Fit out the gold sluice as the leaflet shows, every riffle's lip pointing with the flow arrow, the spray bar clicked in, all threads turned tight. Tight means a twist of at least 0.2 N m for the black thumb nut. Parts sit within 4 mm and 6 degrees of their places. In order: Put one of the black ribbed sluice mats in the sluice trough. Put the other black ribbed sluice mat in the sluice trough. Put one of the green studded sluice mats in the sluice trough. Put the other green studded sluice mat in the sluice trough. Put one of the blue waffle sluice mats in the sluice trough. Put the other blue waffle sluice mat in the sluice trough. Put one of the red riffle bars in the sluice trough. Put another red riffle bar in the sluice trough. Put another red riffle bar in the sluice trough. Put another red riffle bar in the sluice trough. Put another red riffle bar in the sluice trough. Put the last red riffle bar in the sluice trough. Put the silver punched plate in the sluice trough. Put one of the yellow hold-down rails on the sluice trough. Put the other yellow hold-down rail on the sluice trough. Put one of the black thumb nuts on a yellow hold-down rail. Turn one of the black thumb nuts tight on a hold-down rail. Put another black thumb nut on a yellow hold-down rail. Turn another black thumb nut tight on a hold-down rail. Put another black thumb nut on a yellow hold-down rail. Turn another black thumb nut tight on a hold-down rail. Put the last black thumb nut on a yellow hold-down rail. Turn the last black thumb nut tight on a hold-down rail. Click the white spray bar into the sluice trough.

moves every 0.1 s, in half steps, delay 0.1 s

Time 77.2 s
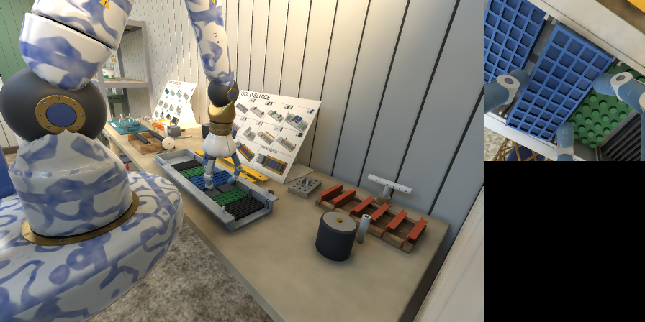C522 R484570395492599509563512423065t500455647i533520646m468520647e467437357

R495518507482500484500
R495514507486500488500
R499510501t500509498i498495499m501496499
R500504500t500503500i499497500m500498500
R500498500t500499500i501500500m499500500
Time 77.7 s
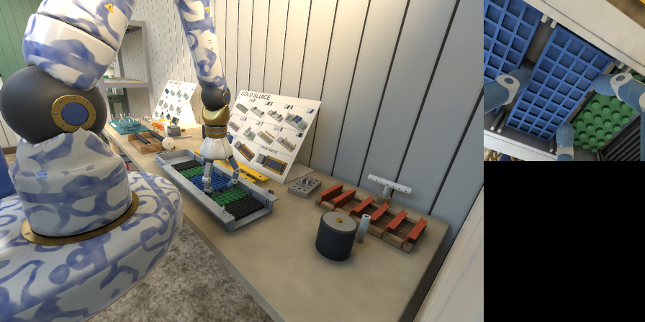C522 R483575395499600500563500423065t500455647i533520646m468520647e463439366

R500496500t500499500
R500496500t500498500i502500500m498500500
Rt500498500i503501500m497501500
Rt500496500i505502500m495502500
Rt500495500i505502500m495502500
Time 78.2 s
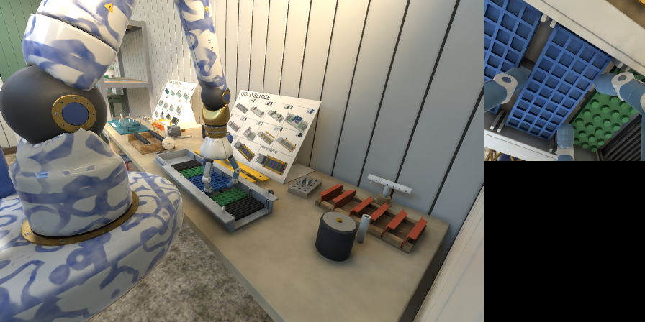C522 R483574395500600500563500423069t500452647i534521647m466521647e462439366

Rt500494500i503501500m498501500
R499496501t500494500i501500500
R499476501t500493500
R503454500t500503500i498498500m502498500
R514442498t500511500i493495500m507495500
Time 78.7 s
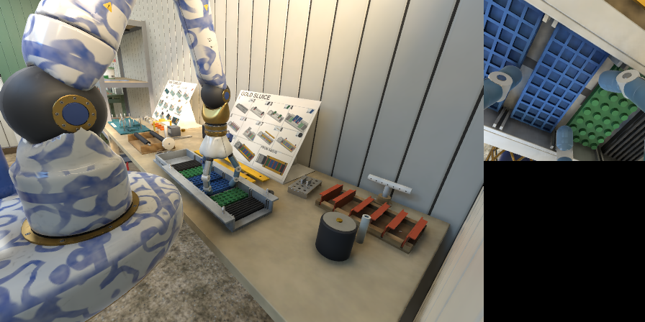C522 R483572396500600500563500423078t500446647i538523646m463522647e461438365

R533444497501500501500t500511500i490494500m510494500
R564464495t500512500i490494500m511494500
R591486495503500503500t500513500i490494500m511494500
R602500495t500513500i490494500m510494500
R604506494503502503500t500513500i496498500m505497500
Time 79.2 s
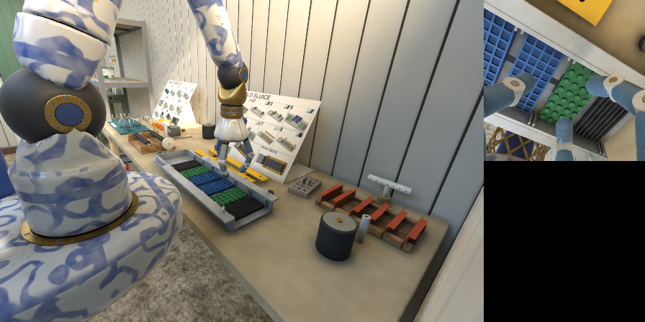C522 R496561395498600502563502423049t500463647i527515647m475515647e462435357

R604508494504502502500t500506500i495497500m504498500
R604510494504500502500t500507500
R602512493504500502500t500504499i496498499m505497499
R602512493504500502500t500507497i492496496m508495496
R602510495504500502500t500501500i499500500m499500500
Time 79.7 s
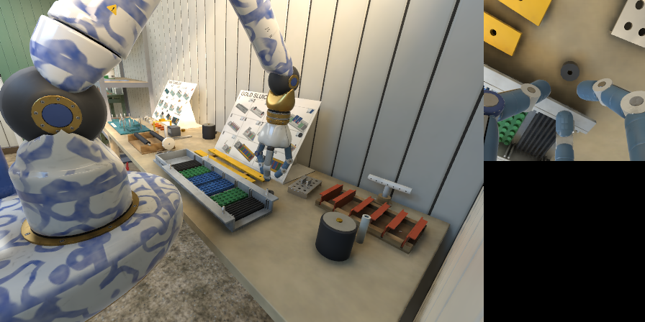C522 R524563394495600505563507422028t500477647i519511647m482511647e479444359

R601508494504500502500
R601508494506500500500
R601508494506500500500i502501501m498501501
R598506497504500502500
R592504496
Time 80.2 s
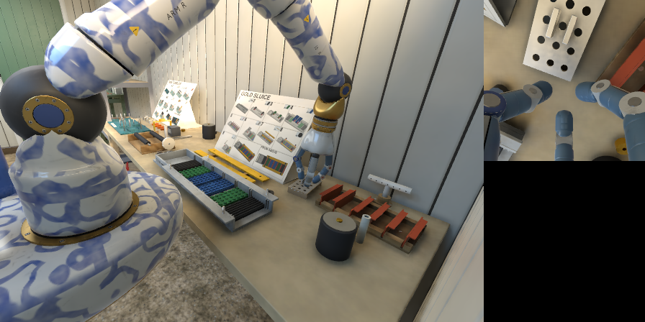C522 R552565392492599509563512423027t500478647i518511646m481510647e496458358

R571502497503500500500
R547500498
R524500499
hold
hold
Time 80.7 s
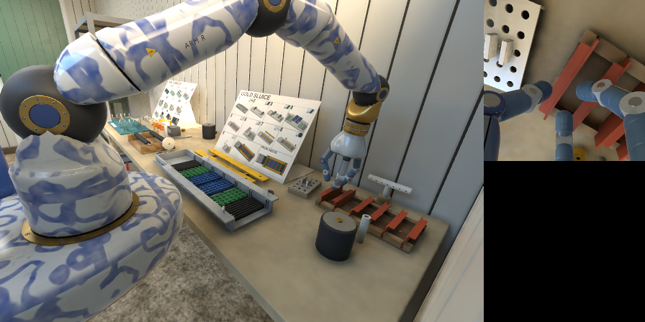C522 R569566392490599511562514423027t500478647i518511647m481511647e506471358

hold
R499512501
R500524503500502500500
R500532503
R499532501
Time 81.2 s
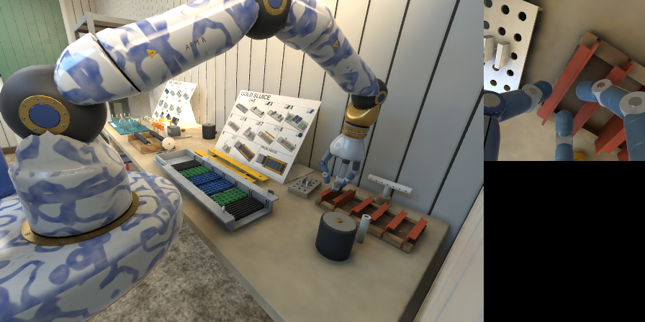C522 R569569392491599511562514423027t500478647i518511647m481511647e506472358

R500520500
hold
hold
hold
Rt500507500i495497500m505497500
Rt500511500i491495500
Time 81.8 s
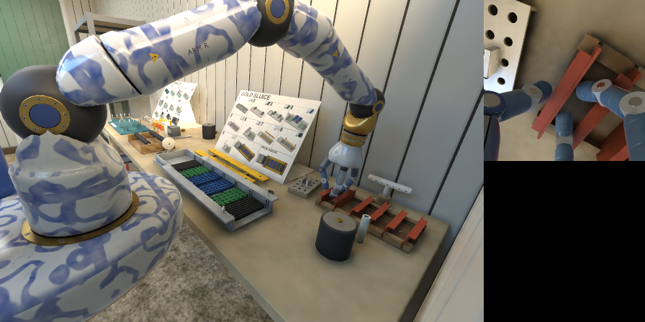C522 R569573392491599511562514423027t500478647i518511647m481511647e507474359

Rt500506500i495497500m505497500
Rt500500499i499499499m506496499
Rt500502498i498497499m504497499
Rt500509497i493494497m506496497
Rt500512496i491493495m507495495
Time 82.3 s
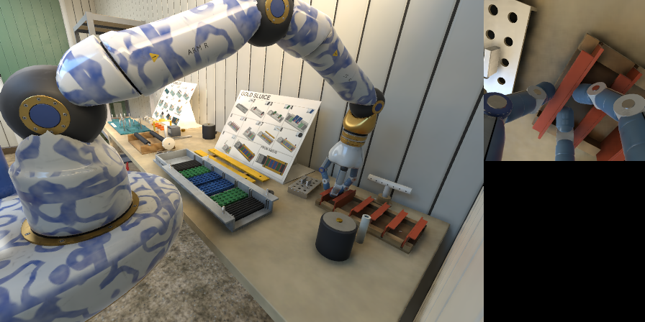C522 R569573392491599511562514423019t500481648i514509647m486509648e507474359

hold
Ri493494496
hold
hold
R500484500
R499470499
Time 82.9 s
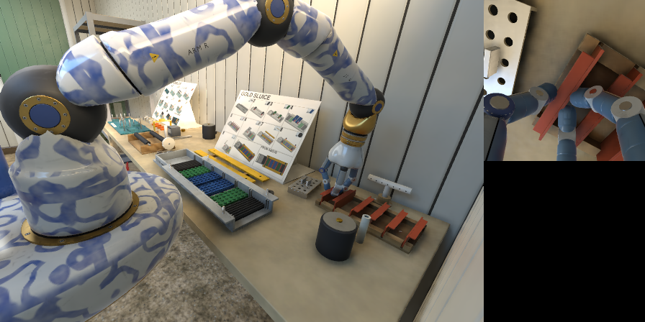C522 R569573392491599511562514423013t500483648i509509646m490509645e507474359

R499476499
R500492500
hold
hold
R482474501500486500500e490476490
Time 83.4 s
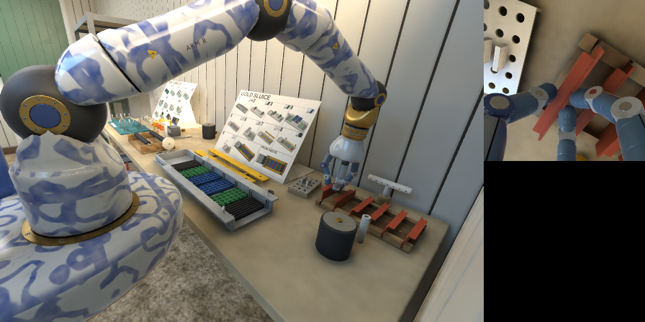C522 R569569392491599511562514423013t500483648i509509646m490509645e506472358

R459450506500468500500
R425446510501448499500
R399456515500432500500
R383462518500418500500
R379470522499410501500
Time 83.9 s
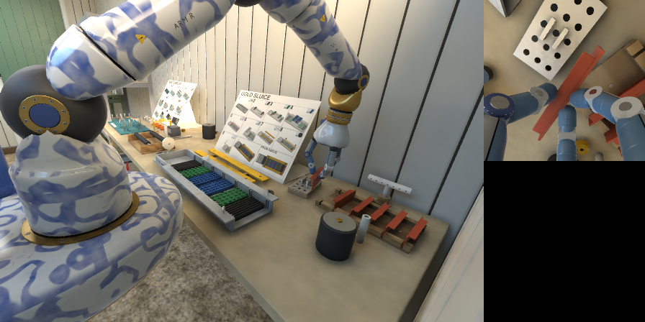C522 R554559394489599508585513450013t500483648i509509646m490509645e498458356

R380476527500406503500
R383480535500402503500
R385486541500400503500
R389490548499400501500
R392494554500400503500e474488516
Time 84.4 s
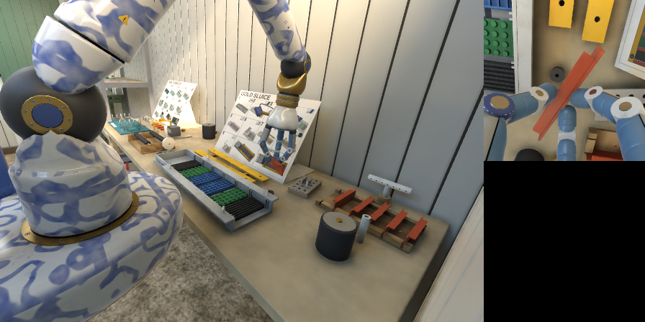C522 R522553402488599497593513535013t500483648i509509646m490509645e483445355

R395498557500402503500e479494519
R393498555500402503500e479498525
R390498555500404503500
R388498552499406501500
R385498549499406501500
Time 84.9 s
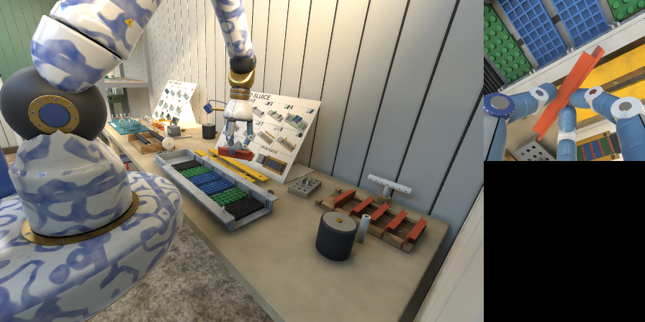C522 R493552416494599488527513595013t500483648i509509646m490509645e476443361

R381498545500412503500
R382500541500418503500
R391518536500428503500
R410538529501442501500
R446548518501466501500
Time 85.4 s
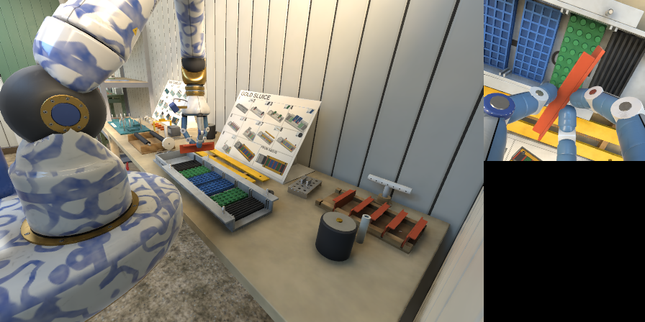C522 R462553427504599486450514585013t500483648i509509646m490509645e468444371

R481544504501488501500
R500526500
R501508499
R500500500
hold
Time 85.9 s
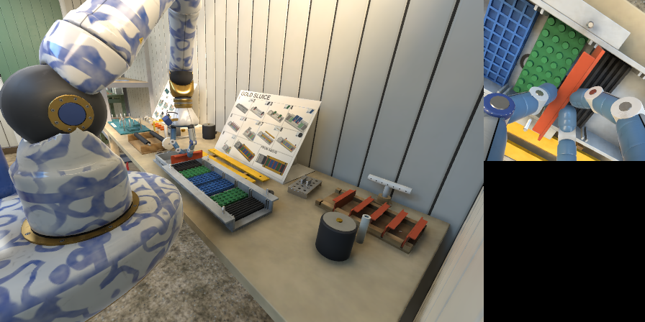C522 R455562430505599487437513576013t500483648i509509646m490509645e468449378

hold
R503502497
R507506496500498500500
R506506497
R501506499
hold
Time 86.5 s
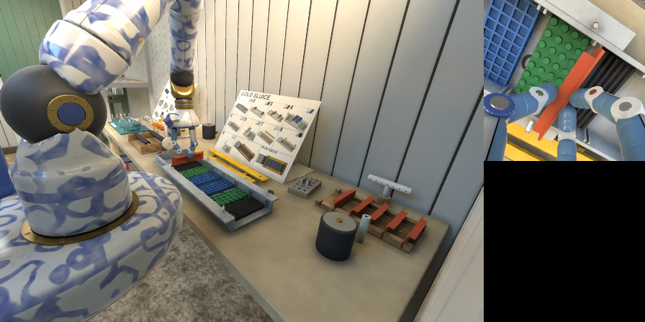C522 R456563429505599488436513576013t500483648i509509646m490509645e469449378

R501504499
R501504499
R500504500
R500504500
R500504500
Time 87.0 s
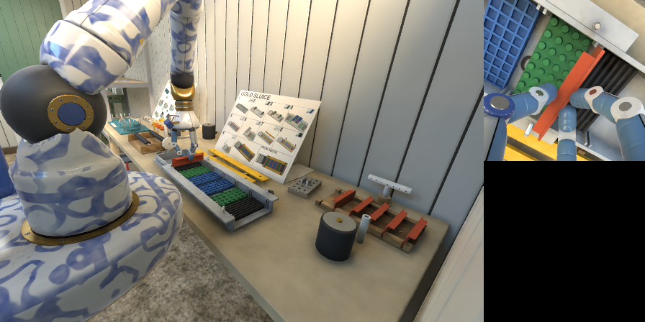C522 R456565429505599488436513576013t500483648i509509646m490509645e469449378

R500504500
hold
hold
R500510500
R500520500e508514512
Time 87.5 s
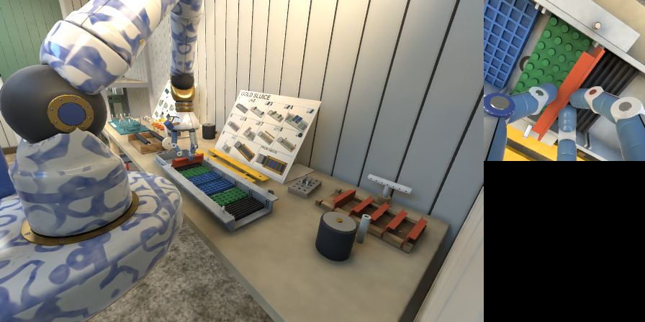C522 R456565429505599488436513576013t500483648i509509646m490509645e469450379

R500522500i496492497m503495498e508514512
R499520499e504512510
R499518499
R500514500t500507497i497495498m502496499
Rt500502499i499498499m501499499
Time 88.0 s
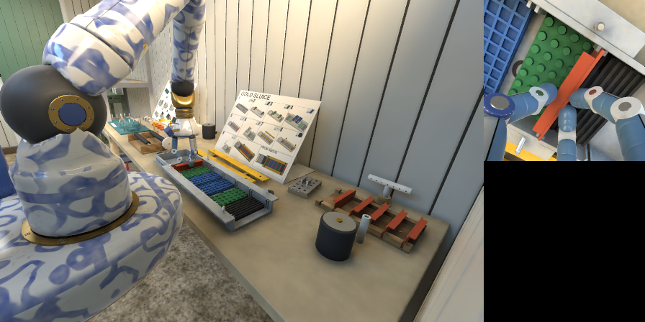C522 R456571429505599487436513576013t500483648i509509646m490509645e470453381

Rt500499500i501500500m499500500
Rt500499500i501501500m499501500
Rt500499500i502501500m498501500
Rt500498500i503501500m497501500
Rt500494499i507502500m494502500
Rt500495499i509502501m492502501
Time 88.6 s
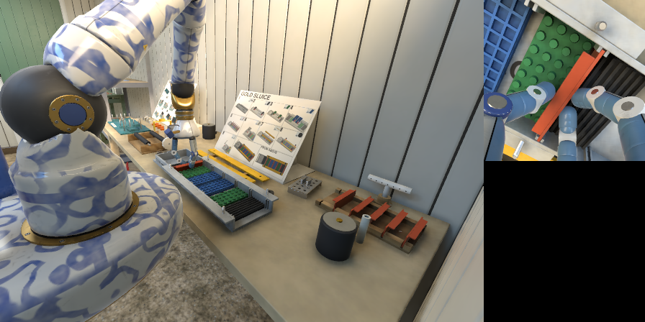C522 R456572429505599488436513576017t500481648i510511646m488511645e470453382

Rt500497499i507501501
Rt500500499m496500501
Ri502499500
hold
hold
R504474499499506499500t500499500i502501500m498500500
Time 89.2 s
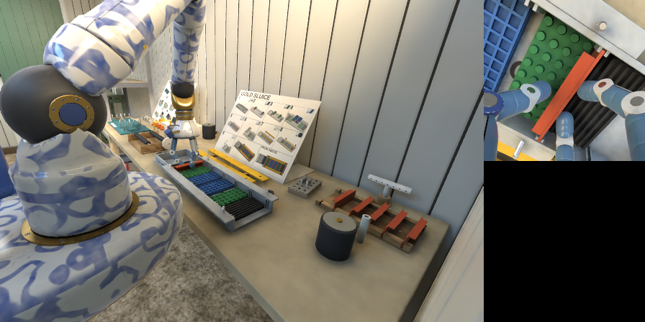C522 R456572429505599488436513576030t500477646i519512646m480512646e470453382

R513450496499514499500
R546452482500532500500
R583468469500552500500
R603484461500566500500
R608494460500574500500
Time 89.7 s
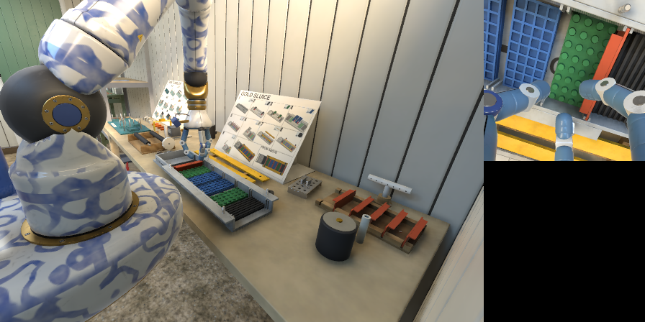C522 R469562424502599486462513592033t500476646i521513647m479512646e472448374

R609498459500578500500
R611500457499582499500
R611500457500586497500
R608500457500588497500
R606500459499588499500
